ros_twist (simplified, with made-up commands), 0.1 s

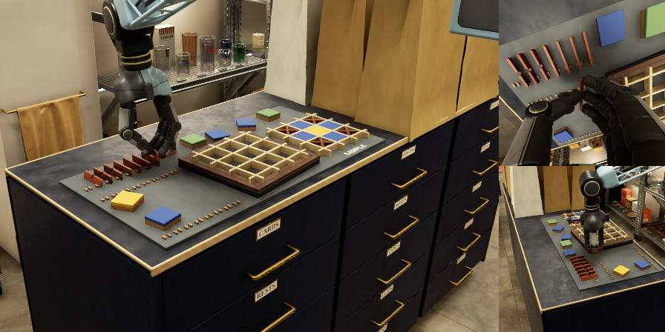R 772 255 84, -10 -7 -99, -40 -91 11, 0, tips 0 -12 175, 30 10 178, 0 10 178, -30 11 178. Base. Camera -117 997 574, 58 -70 -42, -76 -65 2

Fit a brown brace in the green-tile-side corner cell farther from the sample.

twist: {linear: {x: -0.118, y: -0.242, z: 0.000}, angular: {x: 0.06, y: 0.09, z: -0.64}}
gripper: {position: 0.000}
thumb: {thumb_x: 0.000, thumb_y: 0.000, thumb_z: 0.000}
index: {index_x: 0.000, index_y: 0.000, index_z: 0.000}
middle: {middle_x: 0.000, middle_y: 0.000, middle_z: 0.000}
ring: {ring_x: 0.000, ring_y: 0.000, ring_z: 0.000}
cmd_vel: {linear: {x: 0.000, y: 0.000}, angular: {z: 0.00}}
